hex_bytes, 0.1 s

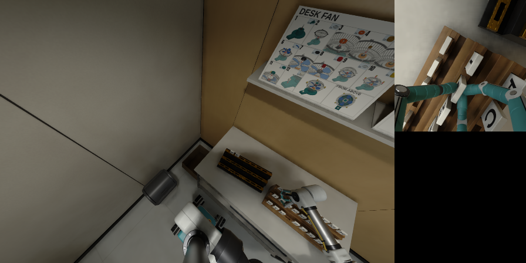R 587 1025 113, -1 100 1, 66 0 75, 3, tips 0 -10 198, 4 6 197, -4 6 196. Base. Camera 1127, 0 83 56, 100 1 0

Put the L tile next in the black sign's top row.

82A80F724800800800C6B800800800800800800800800800800800800
